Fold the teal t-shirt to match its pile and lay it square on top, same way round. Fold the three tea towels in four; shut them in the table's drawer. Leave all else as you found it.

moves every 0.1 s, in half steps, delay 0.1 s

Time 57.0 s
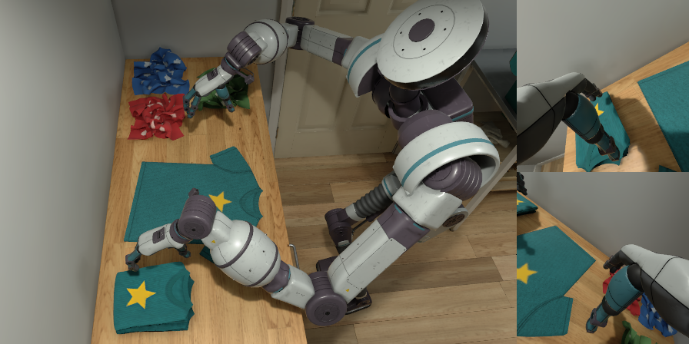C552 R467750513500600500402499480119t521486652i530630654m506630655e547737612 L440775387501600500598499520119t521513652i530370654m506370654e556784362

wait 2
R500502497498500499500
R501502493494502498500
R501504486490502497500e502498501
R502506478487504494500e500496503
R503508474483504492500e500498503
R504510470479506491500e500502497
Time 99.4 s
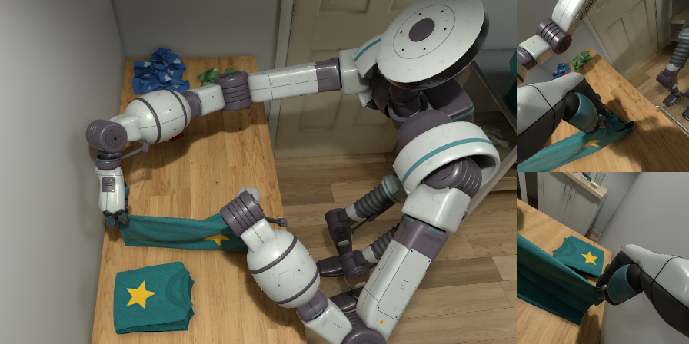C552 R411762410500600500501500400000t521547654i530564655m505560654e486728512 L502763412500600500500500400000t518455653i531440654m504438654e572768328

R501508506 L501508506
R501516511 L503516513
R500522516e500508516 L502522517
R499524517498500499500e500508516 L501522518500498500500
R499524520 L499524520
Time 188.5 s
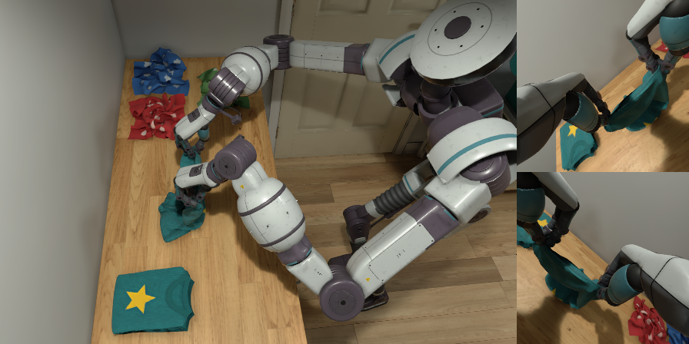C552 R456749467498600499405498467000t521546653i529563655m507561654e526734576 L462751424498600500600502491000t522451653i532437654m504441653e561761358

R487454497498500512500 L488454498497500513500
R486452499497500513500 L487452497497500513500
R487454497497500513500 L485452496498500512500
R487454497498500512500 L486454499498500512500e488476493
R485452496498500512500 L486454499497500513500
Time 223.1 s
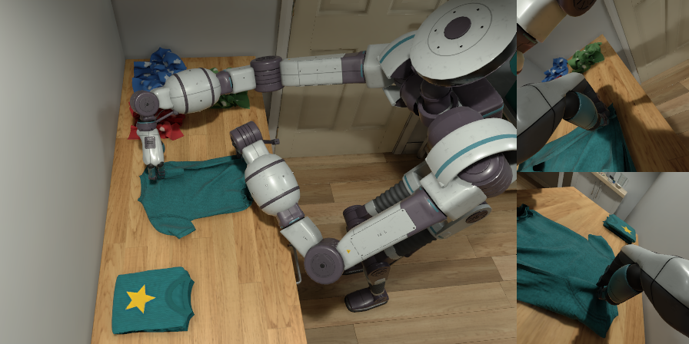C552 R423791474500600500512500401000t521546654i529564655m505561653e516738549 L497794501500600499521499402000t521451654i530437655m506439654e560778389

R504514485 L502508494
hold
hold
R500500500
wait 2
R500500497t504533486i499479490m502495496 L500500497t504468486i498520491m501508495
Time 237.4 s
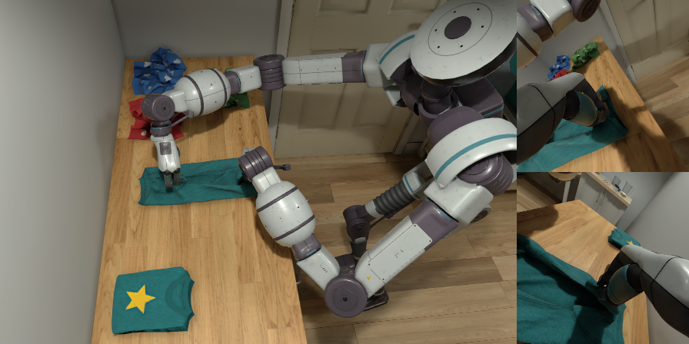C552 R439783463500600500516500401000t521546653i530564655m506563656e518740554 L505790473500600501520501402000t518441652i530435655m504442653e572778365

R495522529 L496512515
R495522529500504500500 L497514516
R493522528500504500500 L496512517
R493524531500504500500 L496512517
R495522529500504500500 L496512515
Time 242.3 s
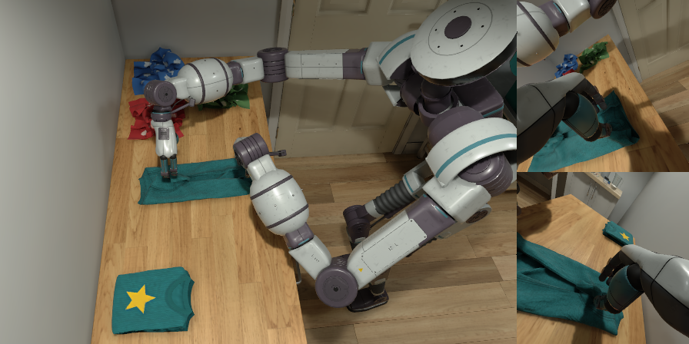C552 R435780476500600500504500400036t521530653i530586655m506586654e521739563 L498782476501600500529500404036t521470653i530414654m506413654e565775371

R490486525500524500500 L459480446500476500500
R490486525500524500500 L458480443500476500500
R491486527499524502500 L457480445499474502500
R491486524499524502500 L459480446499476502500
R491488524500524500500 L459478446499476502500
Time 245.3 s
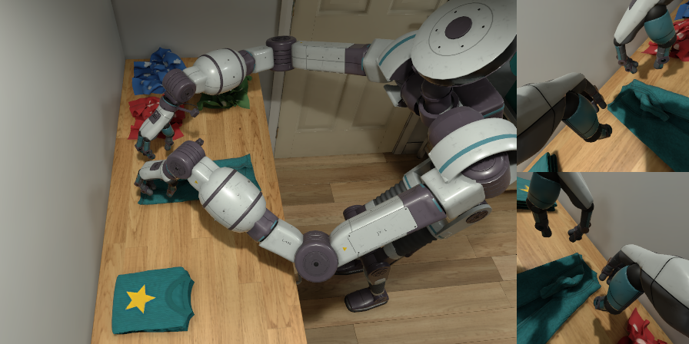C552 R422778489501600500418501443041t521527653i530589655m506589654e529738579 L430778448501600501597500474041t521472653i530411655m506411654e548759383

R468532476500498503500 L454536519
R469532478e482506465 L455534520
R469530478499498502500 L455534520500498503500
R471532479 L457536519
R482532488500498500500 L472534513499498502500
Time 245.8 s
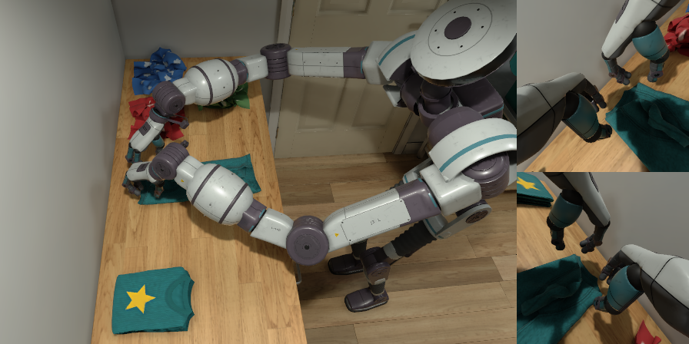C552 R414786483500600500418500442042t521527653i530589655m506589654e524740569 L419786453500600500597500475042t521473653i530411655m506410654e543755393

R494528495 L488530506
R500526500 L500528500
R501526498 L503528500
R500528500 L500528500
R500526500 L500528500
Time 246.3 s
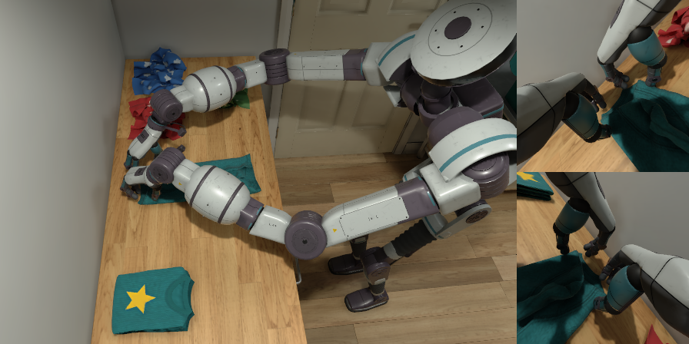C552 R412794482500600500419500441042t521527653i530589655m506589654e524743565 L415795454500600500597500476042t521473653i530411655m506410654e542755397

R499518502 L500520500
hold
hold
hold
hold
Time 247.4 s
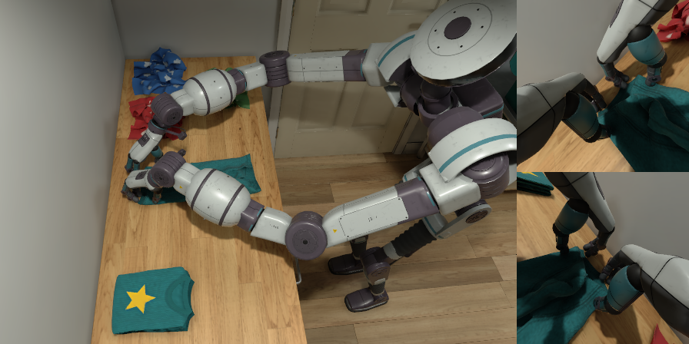C552 R412798482500600500419500441042t521527653i530589655m506589654e524745565 L415799454500600500597500476042t521473653i530411655m506410654e543757398

R500508500 L500508500
R500508500 L500508500
R500508500 Lt501501500
hold
L497508500
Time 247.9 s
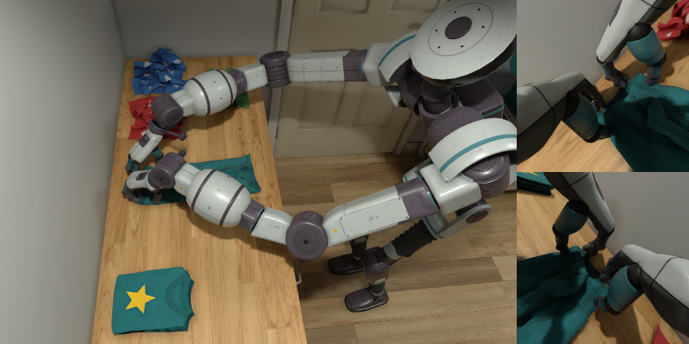C552 R412798482500600500419500441042t521527653i530589655m506589654e524745565 L416800454500600500597500476042t521473653i530411655m506410654e543757398

hold
Rt501499500
Rt501502500i500498500m500498500 Lt501499500i500502500m500501500
Rt501505500i500495500m500495500 L500508500t501496500i500505500m500504500
R500510500t501504500i500495500
Rt500504500i500495500m500495500 Lt501496500i500505500m500504500
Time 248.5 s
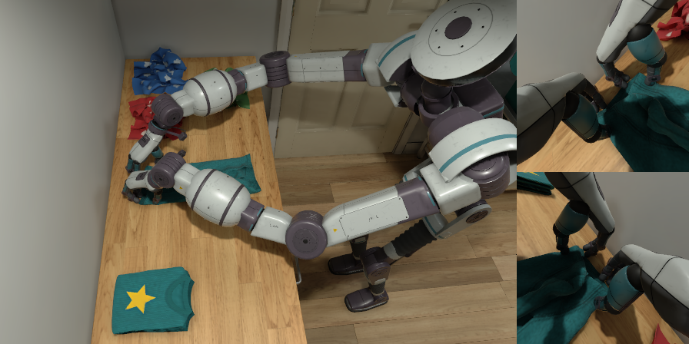C552 R412798482500600500419500441037t521529653i530586655m506586654e524745564 L415800454500600500597500476039t521472653i530414655m506413654e543757398

Rt500504500i500495500m500495500 Lt500496500i500505500m500504500
Ri500495500m500495500 L497510500t500496500i500505500m500504500
Rt501504500i500494500m500495500 Lt500496500i500505500m500504500
R497510500t501505500i500494500m500495500 Lt501495500i500505500m500504500
Rt501505500i500494500m500495500 Lt501495500i500505500m500504500
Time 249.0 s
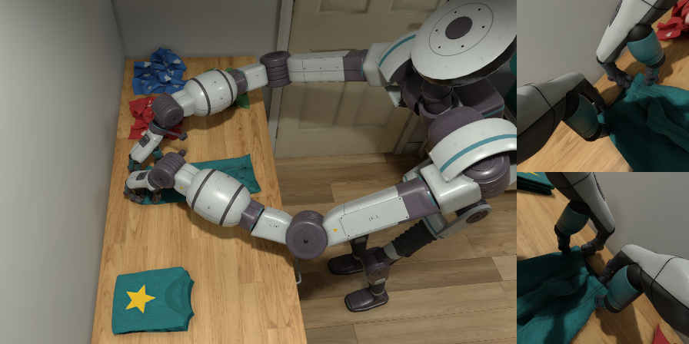C552 R412798482500600500419500441027t521532653i530579655m506579655e524745565 L416800454500600500597500476029t521469653i530421655m506419654e543757398

Rt501505500i500494500m500495500 Lt501494500i500505500m500504500
Rt501506500i500494500m500495500 Lt501494500i500505500m500504500
Rt500506500i500493500m500495500 Lt500494500i500505500m500504500
Rt500506500i500493500m500495500 Lt500494500i500506500m500504501
Rt500507500i500493500m500494500 Lt500493500i500506500m500504501
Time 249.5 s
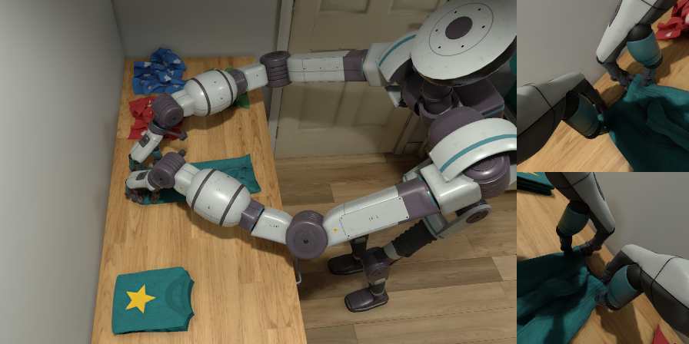C552 R412798482500600500419500441013t521537654i530570655m506571655e524745565 L416800454500600500597500476017t521464654i530429655m506425654e543757398

Rt500507500i500492499m500494500 Lt500493500i500506500m500505500
Rt500503499i500493498m500494499 Lt501497499i500507499m500506499
Rm500494499 L498510499i500507499m500506499
Rt501511497i499493497m500497498 Lm500506500
Rt503525492i499486494m501494496 Lm500505500
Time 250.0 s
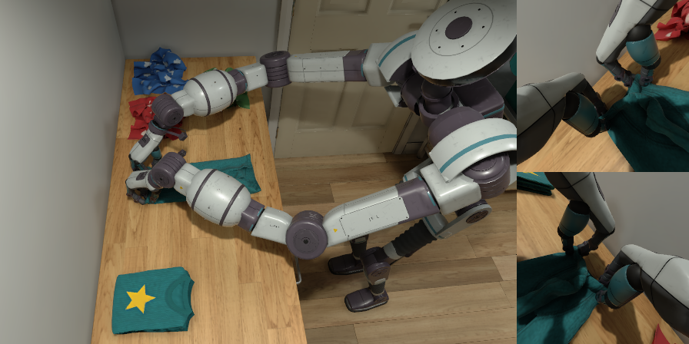C552 R412798482500600500419500441003t521540654i530562655m506564655e524745565 L416800454500600500597500476007t521461654i530436655m506431655e543757398

Rt504536486i498478490m501491494 L497510500m500506500
Rt505537485i498476489m501491495 Lt500497500i500503499m500502499
L498510499t502483496i499511496m500505497
Lt503470490i499519492m501509495
Rt505536485m501491496 Lt504463485i498523488m501512493
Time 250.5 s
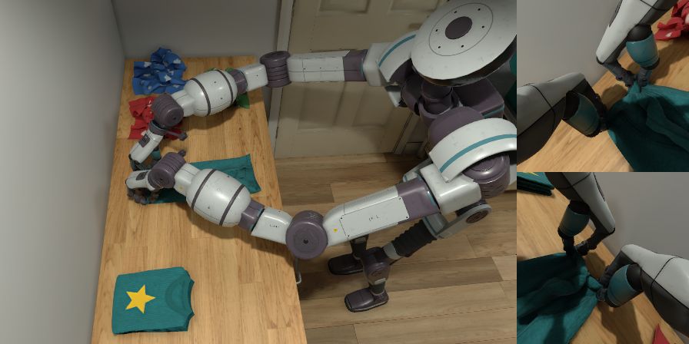C552 R412798482500600500419500442000t521544653i531561655m506562653e524745565 L415800454500600500597500476001t521459653i529439654m506436654e543757398

Lm501511494
Rt505537484m500490495
hold
L497510500i497524489
hold
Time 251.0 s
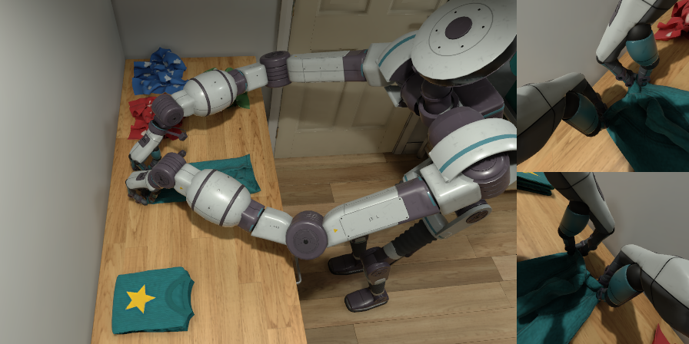C552 R412798482500600500419500442000t521544653i531562655m505561653e524745565 L415800454500600500597500476000t521457653i531439654m506439653e543757398

Ri497476488
L498510499t505465486m501509496
hold
L498512499
Lm501510495
hold
L498510499
R496512502
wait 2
R499510502 L498512499
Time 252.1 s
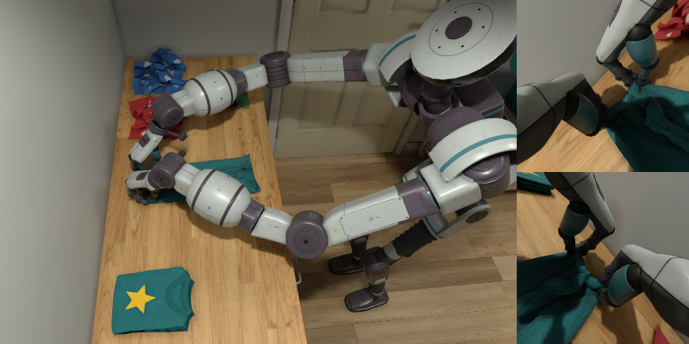C552 R412798482500600500419500442000t521545653i530562655m505561653e524745564 L415800454500600500597500476000t521457653i531439654m506440654e543757398

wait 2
L498510499
R500500503 L503502500
R503490503 L504492501
R505482504 L507482501t505465485
R507474503 L507474501
R509472502 L509472502500502500500
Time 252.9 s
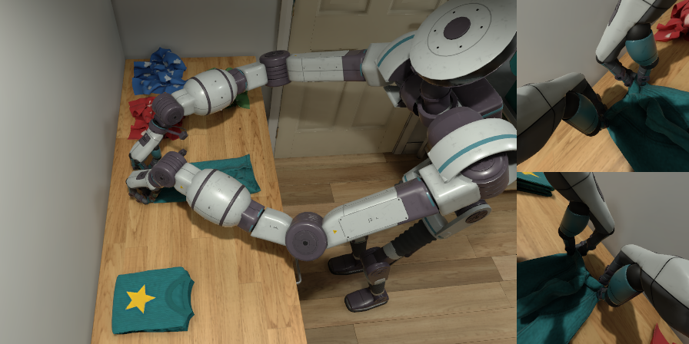C552 R412797482500600500419500441000t521545653i530562655m505561653e525745566 L416799455500600500597500476000t521457653i531439654m507440653e544758397

R510472500 L509474502
R513474503 L513472503
R519470505 L520468503501500498500
R525468507 L526466506
R526464506 L526466506
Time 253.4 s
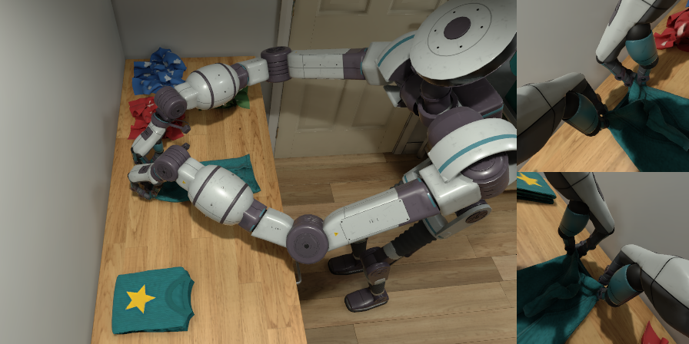C552 R416789483500600500419500442000t520545653i530562655m505560653e525743570 L419791455500600500597500475000t521457653i531439654m507441653e544758395

R526466506 L525468504
R525468504 L526468503
R525468504e505482522 L525468504
R525468504 L526468506
R531468507 L531470507
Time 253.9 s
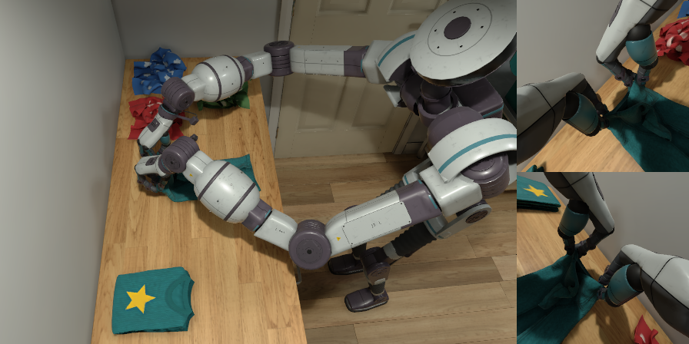C552 R422780484499600500419500442000t520545653i530562655m505560653e528740576 L426782456500600500597500475000t521457653i531439654m507441653e545759391

R538472507 L538474507
R539474509 L541476507e509506479
R541476507 L541476507
R541476507 L541474507
R541474507 L541476507
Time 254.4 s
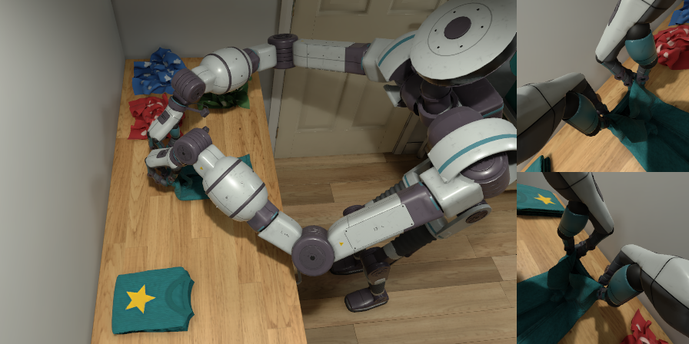C552 R431773486499600500419499442000t520545653i530562655m505560653e531737583 L435775458499600500597501476000t521457653i531439654m507441653e547760387

R539474509 L539474509
R539474509 L539474509
R541476507 L539474509
R539476509 L541476507
R541476507e514482524 L541476507
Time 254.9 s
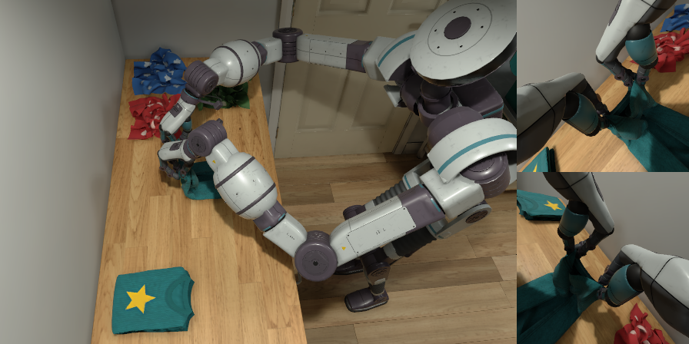C552 R441767488499600500419499442000t520545653i530562655m505560653e535735589 L444769460500600500597501476000t521457653i531439654m507441653e549762384

R535476508 L536478506
R523482503 L523484503
hold
R500502500
L497502500
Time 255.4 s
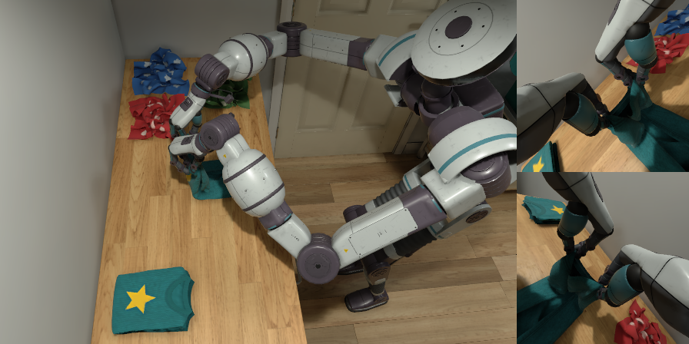C552 R449762489499600500419499442000t520545653i530562655m505560653e538732594 L453764461500600500597500476000t521457653i531439654m507441653e551763383

hold
hold
hold
hold
hold
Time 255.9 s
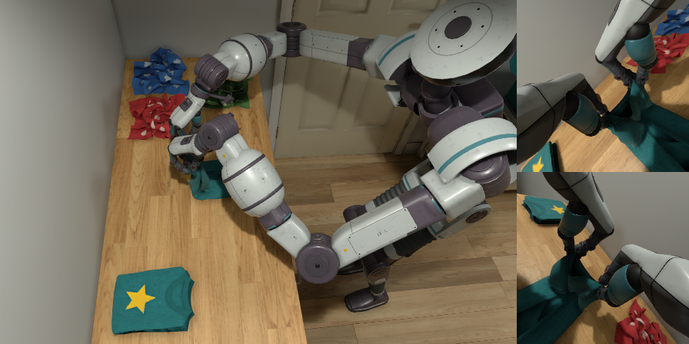C552 R449762489500600500419500441000t520545653i530562655m505560653e538732594 L452764461500600500597500475000t521457653i531439654m507441653e550763383

L500500500
hold
R502500501
R515502504 L513502503
R532506505 L531506507e508502478
R543508507 L545508508e509494461
R546506506 L546506506e510494465
R545506508 L543508507e513506480
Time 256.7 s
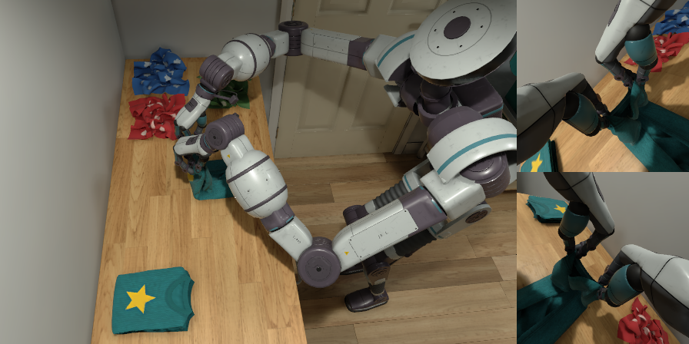C552 R454763490500600500419500441000t520545653i530562655m505560653e541733597 L458765463500600500597500476000t521457653i531439654m507441653e552763379

R543508507 L544510509
R542510508 L545510508498500499500
R543508507 L543508507
R545508508 L543510507
R545506508 L544510509
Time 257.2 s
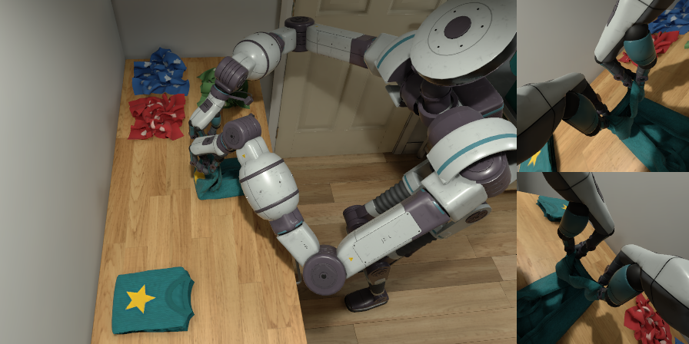C552 R465765492499600500419500442000t520545653i530562655m505560653e547732603 L469767464500600500597500476000t521457653i531439654m507441653e556766376

R541512507 L539514509
R533520506 L533520506
R529524505 L530524504
R529526505 L529526505
R532526505 L529526505
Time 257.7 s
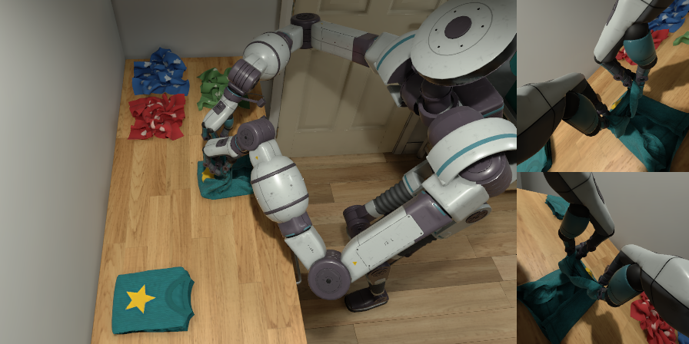C552 R475769493499600500419500442000t520545653i530562655m505560653e553732608 L478771466500600500597500476000t521457653i531439654m507441653e560771374

R532524505 L531524507
R531524507 L532524505
R531524507 L531524507
R529526505e519492515 L529524505e516512490
R529524505 L529526505
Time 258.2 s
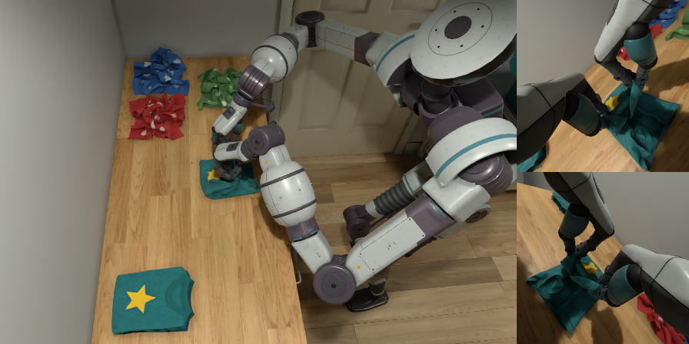C552 R483775495500600500419500442000t520545653i530562655m505560653e558732612 L486777468500600500597500476000t521457653i531439654m507441653e565776373

R529524505 L530524504
R532524505 L530526504
R527522504 L526522506
R522518505 L522518505
R519516505 L517516504
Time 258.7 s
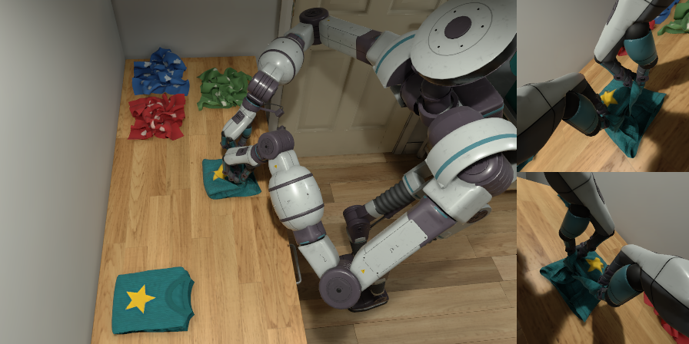C552 R490781496499600500419500441000t520545653i530562655m505560653e562731615 L494784469500600500597500476000t521457653i531439654m507441653e570780372

R517516504 L517516504
R517516504 L519518505
R517516504 L519516505
R519516505 L517516504
R519516505 L517516504
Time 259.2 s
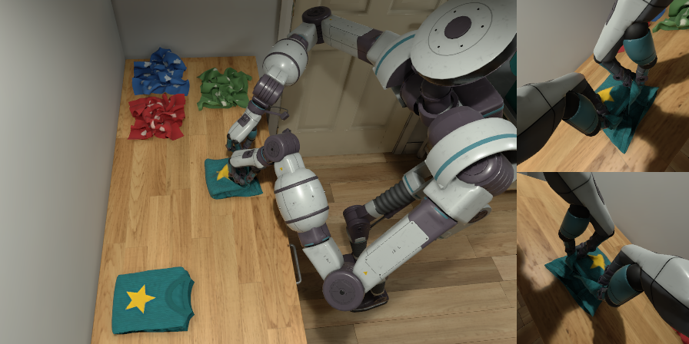C552 R495786497500600500419500441000t520545653i530562655m505560653e565731617 L498788470500600500597500476000t521457653i531439654m507441653e573783371

R519516505 L519518502
R517516504 L519516502
R512512502 L513510503
R506504499
L500502500
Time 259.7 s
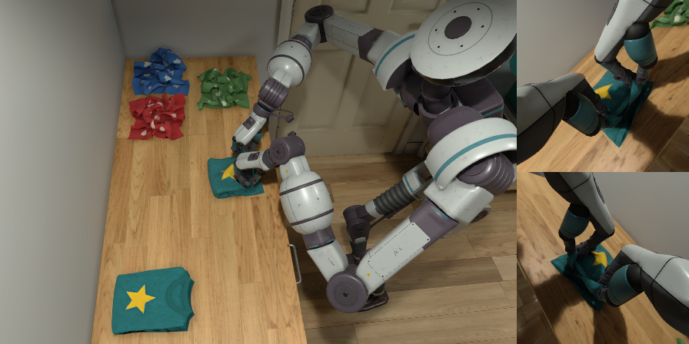C552 R499789498500600500419500442000t520545653i530562655m505560653e568731619 L503791471500600500597500476000t521457653i531439654m507441653e576785371

R500500500
hold
hold
R502500501t505533486i498477489m502493496 L504500501t505467487i498521490m500507496
R502500501499498502500t503516494i499494497m501506500 L507502501500500503500t503484494i499504497m499494499
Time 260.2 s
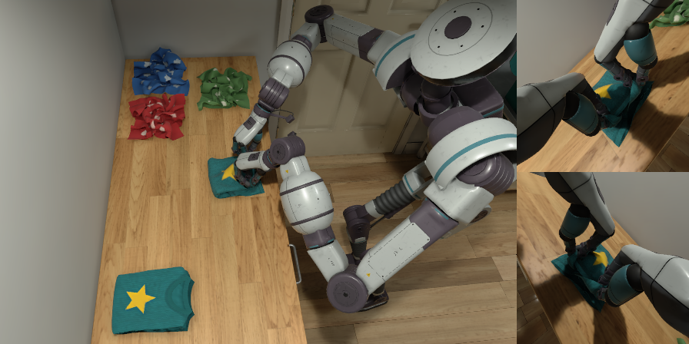C552 R499790498500600500419500441000t520545653i530562655m505560653e568731619 L503791471500600500597500476000t521457653i531439654m507441653e577785371

R503500503t501492500i500519502m500522502 L509502502t501507499i500483501m500482501
R503502503500500503500t501480500i500527500m500528502 L509502502500498503500t501519501i500472500m500470502
R504502501500500503500t501475501i499527499m501524501 L510500503499498502500t501524501i500473499m500472501
R504502501t500484500i500515498 L510502503497500503500t500516501i500482499m500484500
R503500503499500502500t500495500i500505499m500504500 L509500502t500505500i500494500m500496500
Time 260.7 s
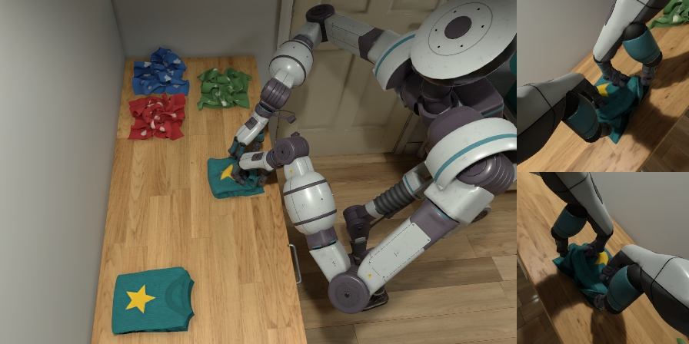C552 R500790498498600500419498441043t521526653i530590655m506590655e569730620 L505792471498600499597502477043t521474653i530411654m506410654e578786371

R502500501499500504500 L510500500500498503500i500500501
R502500501 L510500500500498503500
R504502501 L510502503t500499500i500501500
R503502503499500502500i500499500 L509500502499500502500e501498496
R504502501 L509502502500498503500e501498496
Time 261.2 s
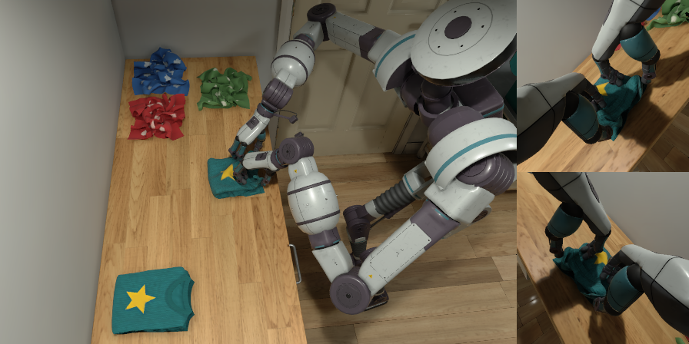C552 R501790499496600499419496441047t521524653i530592654m506592655e571729621 L507792472495600499597504477047t521476653i530409655m506409655e579787370

R504500501499500504500 L509500502499498504500
L510502503
R503500503 L509500502
R503502503499500502500 L509502502499500502500
R503502503500500503500 L510500500500498503500
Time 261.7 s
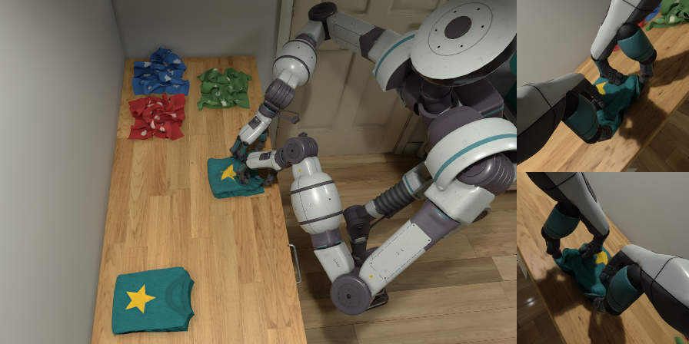C552 R502790499493600499420494441046t521524653i530591654m506592655e572729622 L509792472493600498597506478046t521475653i530409655m506409655e580787370

R502502501500500503500 L510500500500498503500
R502500501 L507500501
L502502501
hold
hold
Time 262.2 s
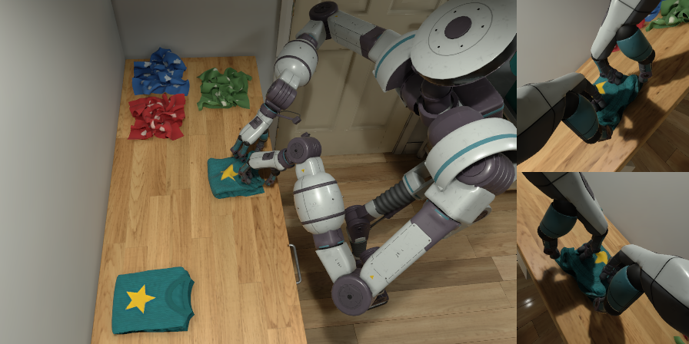C552 R502790499492600498420493441046t521524653i530591654m506592655e573729622 L511792472492600498597508479046t521475653i530409655m506409655e581788370

R500508500 L500506500
R500516500 L500514500
R500522500499502502500 L500520500
R500520500 L500520500
R500520500 L500518500
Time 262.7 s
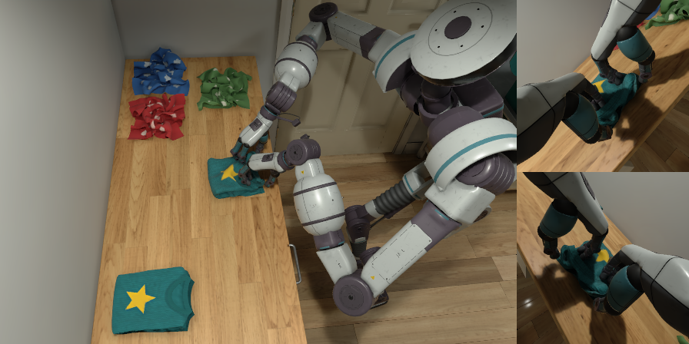C552 R502794499491600498419492442046t521524653i530591654m506592655e573730622 L511795473492600498597508479046t521475653i530409655m506409655e582789370

R500518500 L500516500
R500512500 L500512500
hold
Li500501500
hold
R500502500
hold
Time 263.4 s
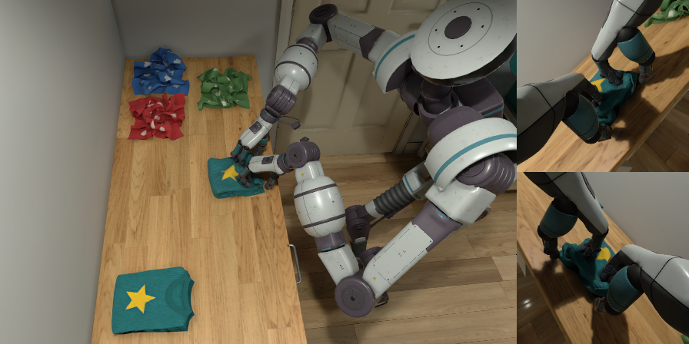C552 R502796499491600498419492442046t521524653i530591654m506592655e574731622 L511798473491600498597508479046t521475653i530409655m506409655e584790369

R500504500 L498504499
R498506499
R498508499 L500506500
R498508499 L500506500
R500508500m501499499 Li499501499
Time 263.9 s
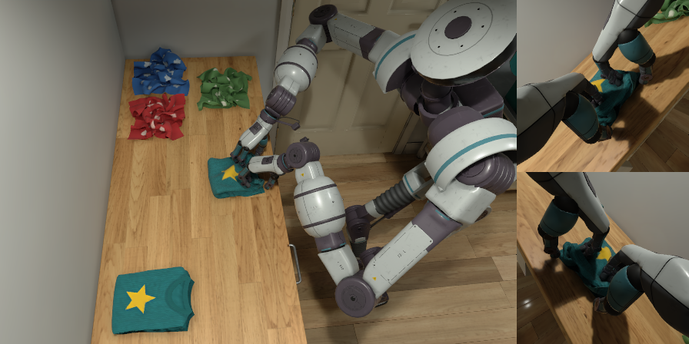C552 R502797499491600498419492442046t521524653i530591654m506592655e574732621 L511798473491600498597508479046t521475653i530409655m506409655e584790369

L500506500
R499506502i500501501 L500508500
hold
hold
Li500501501
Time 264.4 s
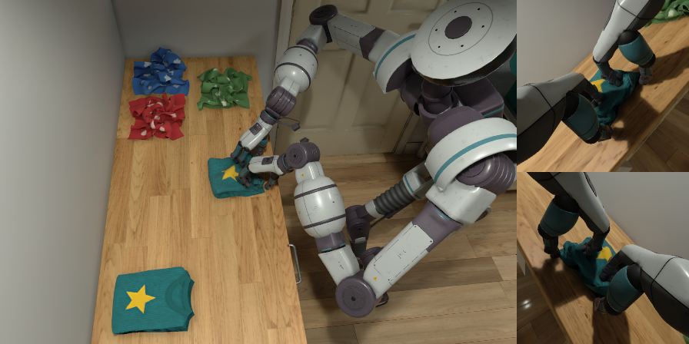C552 R502798499491600498419491442046t521524653i530591655m506591654e574732622 L511798473491600499597509479046t521475653i529409654m506409654e584790369

Rm499500501
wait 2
Rt500501500i500498500m500499500 L498506499498500499500t500499500i501503500m500502500
R496506499t500505500i500494500m500495500 L497506497t500496500i500506500m500505500
R494506498502500501500 L496506499499500502500i500506500
R494506498500500503500t500504500i500494500m500495500 L493506499t500496500i500506500m500505500
R494506498t500504500i500493500m500495500 L494508501499500502500t500496500i500507500m500505500
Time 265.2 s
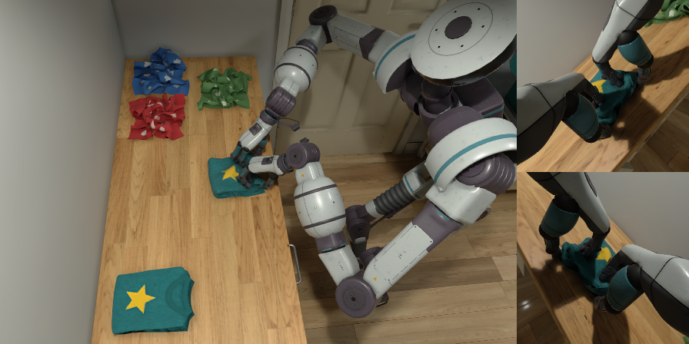C552 R501798499490599498420490441038t522529653i530587655m506587654e574732621 L510798473489599498597510479039t522472653i530413655m506413654e584790369

R493508499499500502500i500494500m500495500 L494506501499500502500m500505500
R493508499500500503500t500504500i500493499m500495500 L494508501499500502500t500496500i500507499m500505500
R494508501t500504500i500493499m500495500 L493508499499500502500t500496500i500508499m500505500
R496508499502502501500t500504500i500494500m500495500 L493508499t500496500m500505500
R493508499t500504500i500495500m500495500 L493508499499500502500t500496500i500505500m500505500
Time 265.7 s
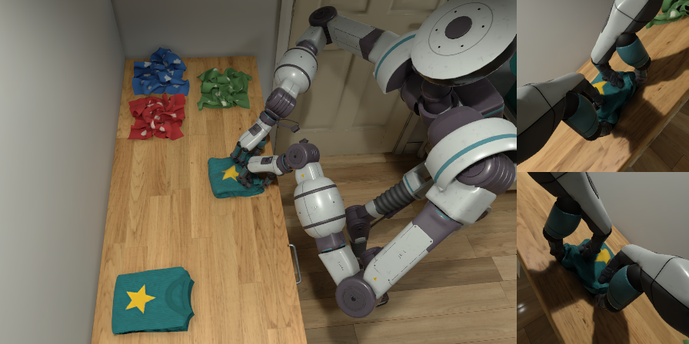C552 R500798498487599497420487441026t522533653i530579655m506580654e574733621 L508798473487599498597513478026t522467653i530421655m506420654e584790369

R493508499500500503500t500504500i500494500m500495500 L493508499499498502500t500496500i500505500m500505500
R493508499500500503500t499505500i500493500m500495500 L493508499497498503500t499496500i500505500m500505500
R494508501t499505500i500494500m500495500 L493508499t499495500i500506500m500505500
R493510499502500501500t500505500i500493499m500495500 L491508498499500502500t500495500i500506500m500505500
R493510499500500503500t500506500i500498499m500495500 L491508498499500502500t500495500i500506500m500505500
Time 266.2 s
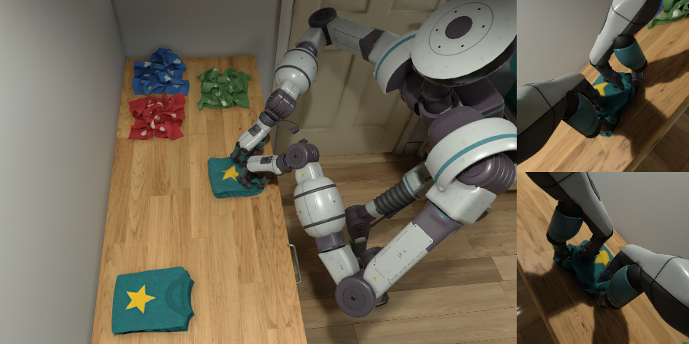C552 R498798497484599496420485442014t521538654i530572655m506573655e573734621 L507798473484599497597515479014t521462653i530427655m506428654e584790369

R493510499t500507500m500495500 L491510498t500495500i500507499m500505500
R492508501500502503500t500502499m500495500 L493508499499500502500t500494500i500507500m500505500
R490508500m500494499 L491508498497500503500t500494500i499504500m500505500
R491508498500500503500m500493499 L491510498i499501499m500505500
Rm500494499 Lt500497499i500499499m500506500
